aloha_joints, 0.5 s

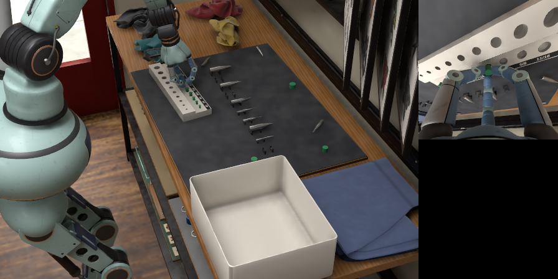R joints -28 40 113 -47 17 33, 427 202 55, 21 -7 -98, 77 63 12, 11, tips 0 -14 147, 12 7 146, -10 5 145. Torso joints 282. Base. Camera -45 -1430 1151, 25 74 -62, 94 -34 -3
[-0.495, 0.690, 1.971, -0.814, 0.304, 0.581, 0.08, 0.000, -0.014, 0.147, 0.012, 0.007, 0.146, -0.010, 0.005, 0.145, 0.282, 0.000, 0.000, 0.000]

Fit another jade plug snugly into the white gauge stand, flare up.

[-0.489, 0.705, 1.963, -0.848, 0.295, 0.610, 0.00, 0.000, -0.011, 0.145, 0.010, 0.004, 0.145, -0.010, 0.005, 0.145, 0.282, 0.000, 0.000, 0.000]
